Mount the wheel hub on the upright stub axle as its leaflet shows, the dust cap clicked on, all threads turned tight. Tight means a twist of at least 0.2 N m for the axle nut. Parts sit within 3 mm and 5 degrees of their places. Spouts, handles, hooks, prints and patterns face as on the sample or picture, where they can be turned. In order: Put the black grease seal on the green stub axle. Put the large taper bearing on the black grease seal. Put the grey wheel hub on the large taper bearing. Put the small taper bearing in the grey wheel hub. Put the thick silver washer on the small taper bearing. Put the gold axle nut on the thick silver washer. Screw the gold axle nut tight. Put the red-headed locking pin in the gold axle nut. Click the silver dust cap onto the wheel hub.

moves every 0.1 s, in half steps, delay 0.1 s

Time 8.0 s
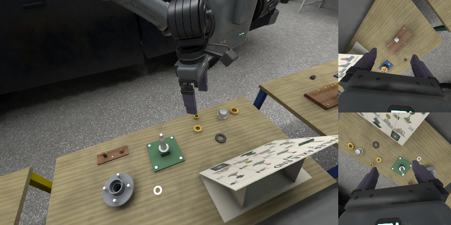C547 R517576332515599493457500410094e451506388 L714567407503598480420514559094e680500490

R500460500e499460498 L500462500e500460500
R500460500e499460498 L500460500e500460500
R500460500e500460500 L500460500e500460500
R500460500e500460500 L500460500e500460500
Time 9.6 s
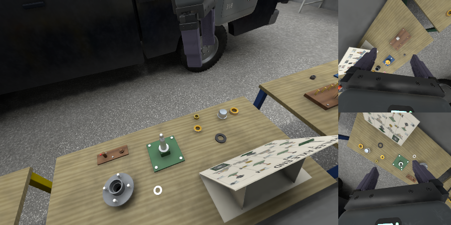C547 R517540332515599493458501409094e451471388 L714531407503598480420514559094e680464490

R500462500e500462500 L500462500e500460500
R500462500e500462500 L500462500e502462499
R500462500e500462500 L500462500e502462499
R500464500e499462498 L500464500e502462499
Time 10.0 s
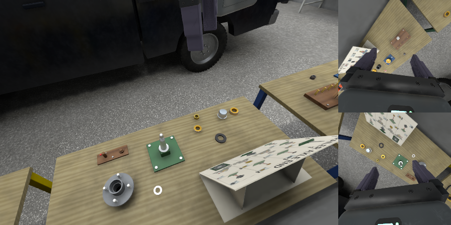C547 R517532332515599493458501409094e451462388 L714523407503598480420514559094e680456490

R500470500e497464497 L500470500e504464501
R500480500e497474497 L500480500e504474501
R500490500e499486498 L500490500e502486499
L500496500
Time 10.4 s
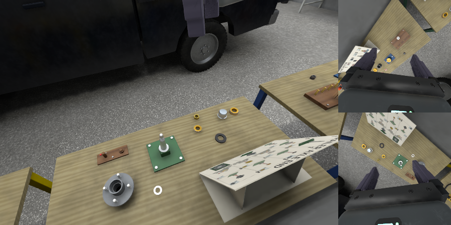C547 R517527332515599493458501409094e451457387 L714518407503598480420514559094e681450490

hold
hold
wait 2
R497520497499502498482e499502503
R495544493497506499500e493512498
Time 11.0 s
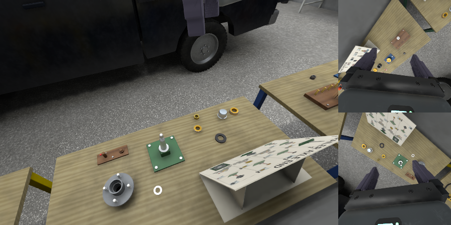C547 R517528331515599493457500410094e450457387 L714518407503598480420514559094e681450490

R494570489495508498500e485532486
R495588487494510496500e478544480
R498598488494512494500
R499602490494512494500
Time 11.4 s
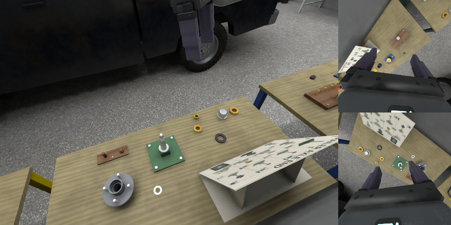C547 R516545329517598489451499413076e447465383 L714518407503598480420514559094e681450490

R502604495494512496500
R508604497494512496500
R511602501494512494500
R514602504494514494500
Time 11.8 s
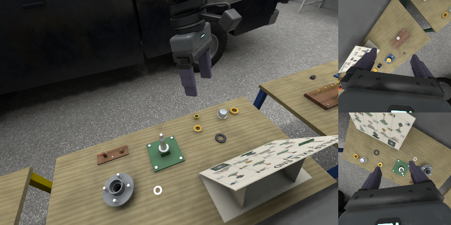C547 R517568328520597484443498418076e445475376 L714518407503598480420514559094e681450490

R517602507492514494500
R520600510492516494500
R524598513492518494500
R529598515491518493500
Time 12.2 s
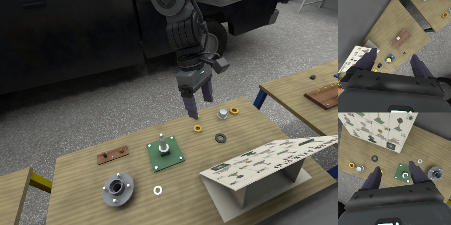C547 R521590330522595476434496425076e446488368 L714518407503598480420514559094e681450490

R532596519491518493500
R536592524491518493500
R539590527491518493500
R541590528491518493500
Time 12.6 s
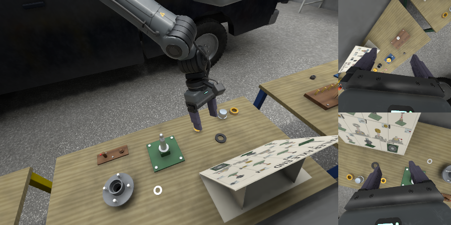C547 R529611334523592467424496435076e449507361 L714518407503598480420514559094e681450490

R545588531491518493500
R548584534491516493500
R549582536491516493500
R549584536493518492500
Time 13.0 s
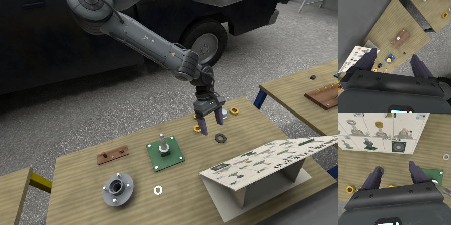C547 R539631341523588458416496446076e455531361 L714518407503598480420514559094e681450490

R549584536493518492500
R549582536491516493500
R549578536491516493500
R547574532491514493500
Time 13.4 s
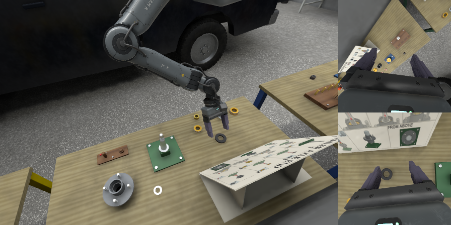C547 R549649350521584451409498458076e466556368 L714518407503598480420514559094e681450490

R538558523492512494500
R526538514494508496500
R511518507
R503506501
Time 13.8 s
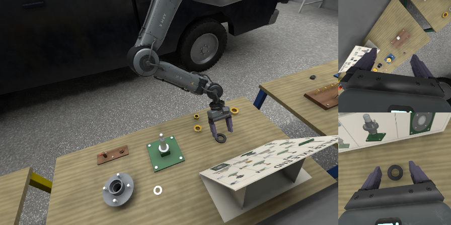C547 R556661355521581445406500465076e475567374 L714518407503598480420514559094e681450490

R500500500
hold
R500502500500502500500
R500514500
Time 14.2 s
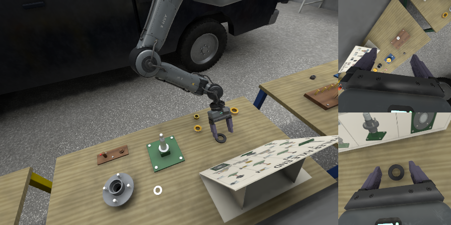C547 R556661355520581445406500465076e475567374 L714518407503598480420514559094e681450490

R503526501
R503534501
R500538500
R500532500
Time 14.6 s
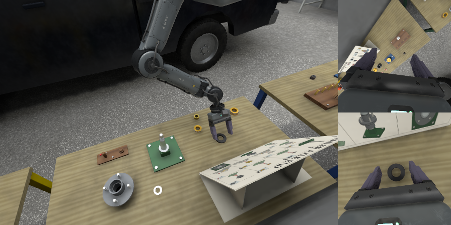C547 R557667355520581445406500466076e478570376 L714518407503598480420514559094e681450490

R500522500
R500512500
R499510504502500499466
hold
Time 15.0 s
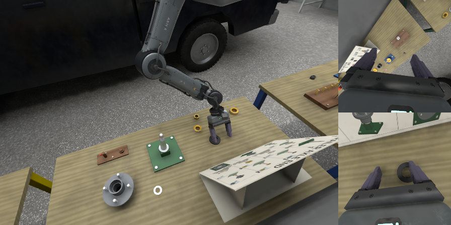C547 R557670354519581444406499466076e479571377 L714518407503598480420514559094e681450490

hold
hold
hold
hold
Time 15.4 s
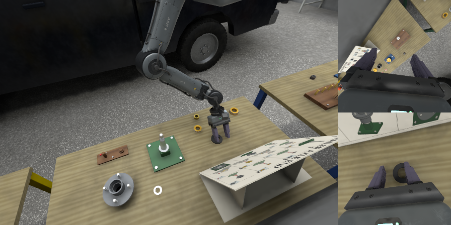C547 R557670354519581444406499466042e479571376 L714518407503598480420514559094e681450490

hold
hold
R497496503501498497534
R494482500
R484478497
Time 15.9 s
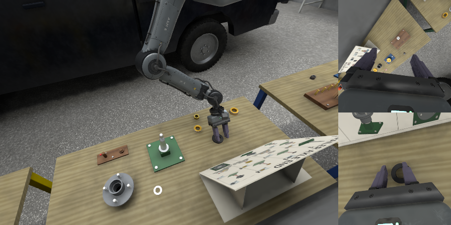C547 R557669355520581444406499465042e477570376 L714518407503598480420514559094e681450490

R476484498
R481494500
hold
hold
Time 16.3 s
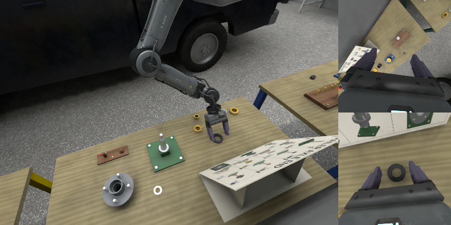C547 R553666354520581445406500465076e474568375 L714518407503598480420514559094e681450490

hold
hold
hold
R499510503
R499520504
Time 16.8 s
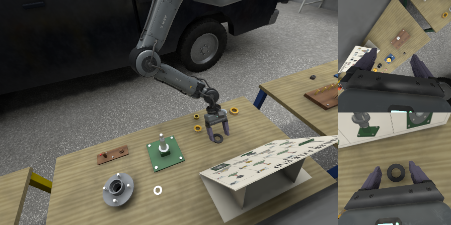C547 R553667354520581444406500466076e475568375 L714518407503598480420514559094e681450490

R499524504
R500520500
R500510500
hold
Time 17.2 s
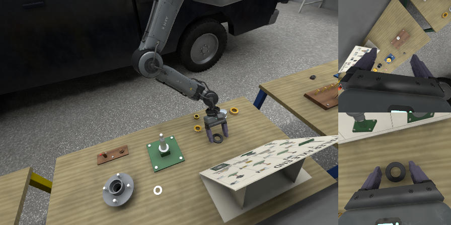C547 R553671355520581444406500466076e476570376 L714518407503598480420514559094e681450490

hold
R500500500502500499466
hold
hold
hold
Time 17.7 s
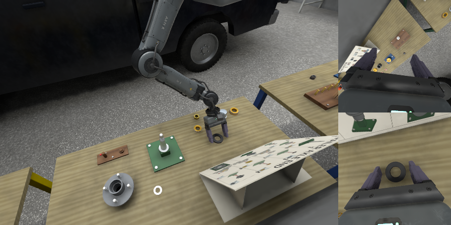C547 R553671355521581445406501466075e476570376 L714518407503598480420514559094e681450490

hold
hold
hold
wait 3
R497480499500506500500
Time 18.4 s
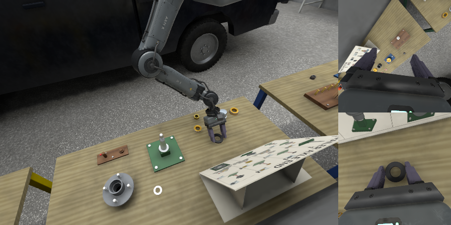C547 R553671355521581445406501466055e476570376 L714518407503598480420514559094e681450490

R493456498500512500500
R472438493501518502500
R451428487498524501500
R430430482498526501500
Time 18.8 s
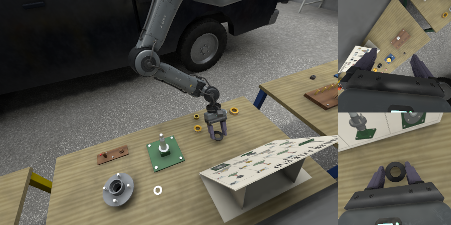C547 R549661354514581444403500476055e470565374 L714518407503598480420514559094e681450490

R416438478500526500500
R411442476500524500500
R411444476498524501500
R414444477498526501500
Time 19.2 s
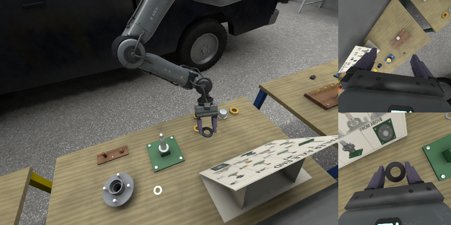C547 R530647349504581442400500494055e459551371 L714518407502598480420514559094e681450490

R414444477500526500500
R412444478500524500500
R412444478500524500500
R412446478500524500500
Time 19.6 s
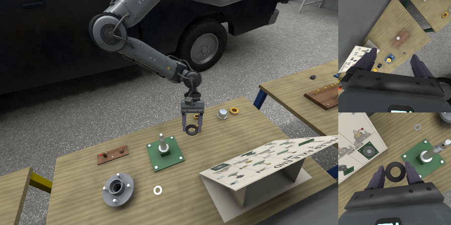C547 R511634345492581442401501514055e450531367 L714518407502598480420514559094e681450490

R412452478500526500500
R408470479500526500500
R408490479502526499500
R425504484502520499500
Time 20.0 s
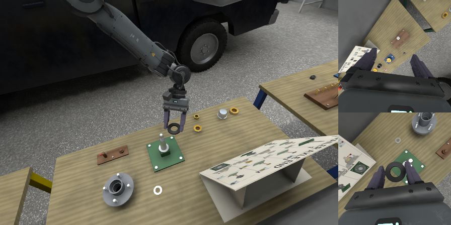C547 R491626339482581444405501532055e448508362 L714518407502598480420514559094e681450490

R450510490500514500500
R476510498500508500500
hold
hold
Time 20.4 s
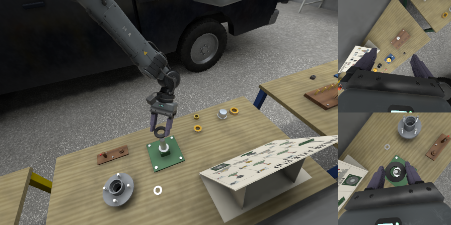C547 R482627338477581446409501541055e448505362 L714518407503598480420514559094e681450490

hold
hold
hold
R500520500
R499544498
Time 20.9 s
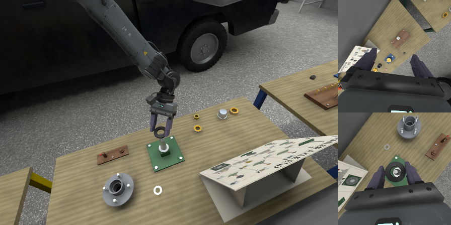C547 R482629337477581446409501541055e448507362 L714518407503598480420514559094e681450490

R500560500
R501568502
R501570502
R500568500
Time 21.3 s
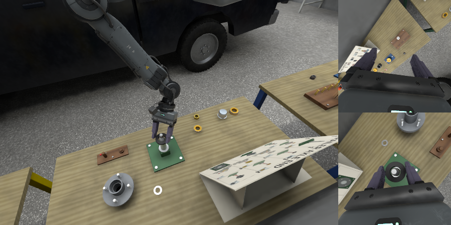C547 R482643337477581446409501541055e448522365 L714518407503598480420514559094e681450490

R500562500
R501554502
R501546504
R501548504
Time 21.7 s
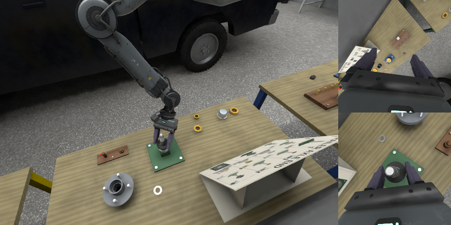C547 R482653337476580445409501541055e449531368 L714518407502598480420514559094e681450490

R501542504
R501538504
R501536504
R501534504
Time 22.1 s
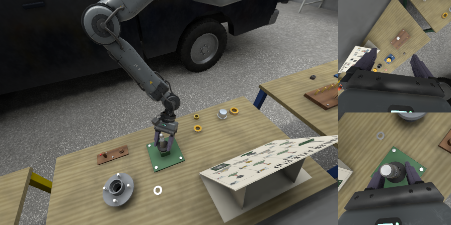C547 R482657337476580445409501541055e450535369 L714518407502598480420514559094e681450490

R501528504
hold
hold
R501510504503500501516
R501502504
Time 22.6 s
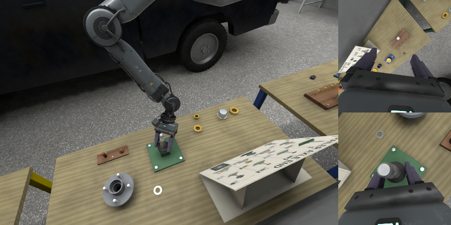C547 R482658337476580445409501541055e450536369 L714518407502598480420514559094e681450490

R501500504502500499500
hold
hold
hold
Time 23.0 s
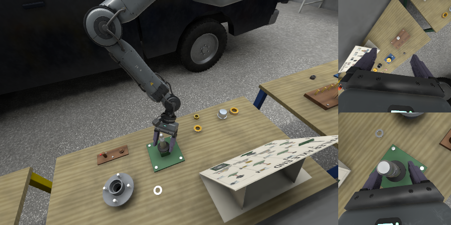C547 R482658337476581446409501541071e450536369 L714518407503598480420514559094e681450490

hold
hold
hold
R499490498498500501500
R499482498497500503500
